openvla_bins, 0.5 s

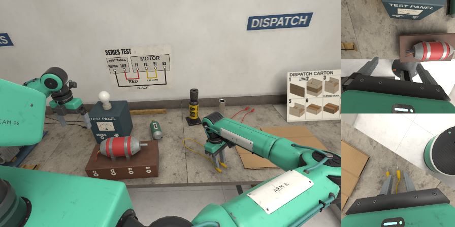R 222 221 807, 23 89 39, -75 42 -51, 33. L -403 46 757, 6 82 57, 98 6 -18, 110. Base. Camera 720, -6 -82 -57

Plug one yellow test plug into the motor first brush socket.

129 153 146 128 132 132 76 128 128 128 128 128 128 255 128 128 128
